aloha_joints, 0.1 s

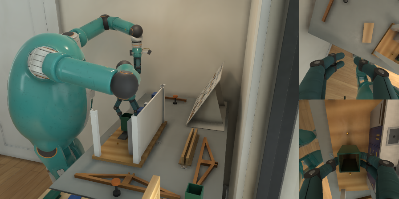R joints 76 49 -73 129 -102 88 -61, 306 -100 84, 1 0 -100, 91 -42 1, 43, tips 0 -30 145, 12 30 146, -12 30 146. L joints 99 79 -84 119 -76 81 -32, 386 247 208, 1 0 -100, -2 -100 0, 22, tips 0 20 146, 12 -19 146, -12 -19 146. Torso joints 488. Base. Camera 293 -1201 584, 10 93 -35, 99 -11 -1
[1.727, 1.387, -1.474, 2.078, -1.331, 1.420, -0.559, 0.17, 0.000, 0.020, 0.146, 0.012, -0.019, 0.146, -0.012, -0.019, 0.146, 1.325, 0.862, -1.277, 2.247, -1.774, 1.539, -1.061, 0.34, 0.000, -0.030, 0.145, 0.012, 0.030, 0.146, -0.012, 0.030, 0.146, 0.488, 0.000, 0.000, 0.000]

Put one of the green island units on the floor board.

[1.727, 1.387, -1.474, 2.078, -1.331, 1.420, -0.559, 0.17, 0.000, 0.020, 0.146, 0.012, -0.019, 0.146, -0.012, -0.019, 0.146, 1.324, 0.861, -1.278, 2.248, -1.776, 1.539, -1.060, 0.22, 0.000, -0.015, 0.141, 0.012, 0.018, 0.143, -0.012, 0.018, 0.143, 0.488, 0.000, 0.000, 0.000]
